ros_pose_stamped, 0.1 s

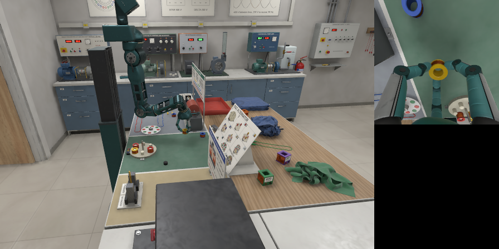R 372 -36 83, 1 0 -100, -59 -81 -1, 33, tips 0 -22 152, 24 14 152, -22 13 151. Base. Camera 238 -1368 752, 10 90 -42, 99 -11 -1
pose: {position: {x: 0.3723, y: -0.0357, z: 0.0834}, orientation: {x: -0.950, y: 0.311, z: -0.005, w: 0.004}}
gripper: {position: 0.0331}
thumb: {thumb_x: 0.0000, thumb_y: -0.0215, thumb_z: 0.1518}
index: {index_x: 0.0238, index_y: 0.0137, index_z: 0.1518}
middle: {middle_x: -0.0222, middle_y: 0.0128, middle_z: 0.1514}
base: {forward: 0.0000, left: 0.0000, turn_left: 0.000}

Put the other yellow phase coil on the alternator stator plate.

pose: {position: {x: 0.3326, y: -0.0496, z: 0.0843}, orientation: {x: -0.922, y: 0.388, z: -0.002, w: 0.003}}
gripper: {position: 0.0181}
thumb: {thumb_x: 0.0000, thumb_y: -0.0014, thumb_z: 0.1419}
index: {index_x: -0.0032, index_y: -0.0003, index_z: 0.1368}
middle: {middle_x: 0.0022, middle_y: -0.0006, middle_z: 0.1376}
